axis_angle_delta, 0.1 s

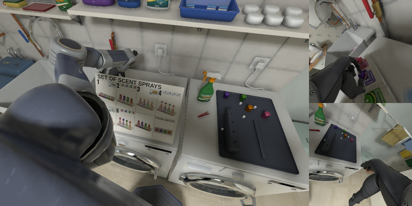R 344 -341 255, 0 0 -100, 100 0 0, 96, tips 15 -12 123, 21 106 124, 4 106 125, -13 107 122, -28 104 102. L 457 635 80, 0 0 -100, 21 -98 0, 10, tips 14 -30 107, 21 -65 108, 7 -45 70, -10 -41 62, -22 -41 56. Base. Head 39 52. Camera 91 48 675, 48 39 -79, 63 -78 0

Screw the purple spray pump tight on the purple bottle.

right position: 0.0 0.0 0.0; thumb: 0.0 0.0 0.0
left position: 0.0 0.0 0.0; gripper: 0.7; thumb: 0.4 -0.3 -0.1; index: -0.2 0.5 -0.1; middle: 0.0 0.0 0.0; ring: 0.0 0.0 0.0; little: 0.0 0.0 0.0
base: 0.0 0.0 0.0
